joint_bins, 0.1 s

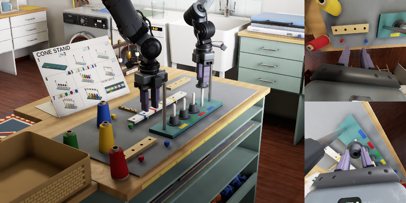R joints 56 30 -112 114 -64 -43 110, 223 -120 153, 0 0 -100, -86 51 0, 34. L joints 61 73 -122 128 -40 -40 -66, 181 318 185, 0 0 -100, -25 -97 0, 33. Torso joints 712. Base. Camera -615 1397 742, 55 -75 -37, -81 -59 -1

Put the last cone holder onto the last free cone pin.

128 128 128 128 128 128 128 85 128 128 128 128 128 128 128 90 128 128 128 128
